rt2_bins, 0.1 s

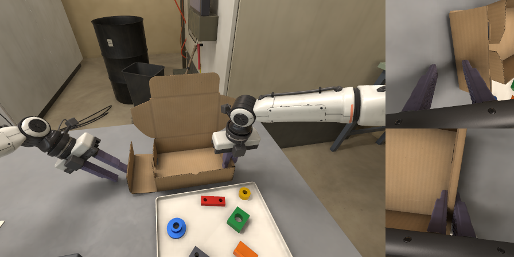R 534 -205 25, 15 -1 -99, -1 -100 1, 9. L 558 156 36, -1 -62 -78, -1 -78 62, 47. Base. Head -10 40. Camera 152 -15 534, 76 -13 -64, -17 -98 0

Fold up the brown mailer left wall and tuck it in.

0 128 128 128 128 128 128 246 128 123 129 110 128 128 159 128 128 128 128 128
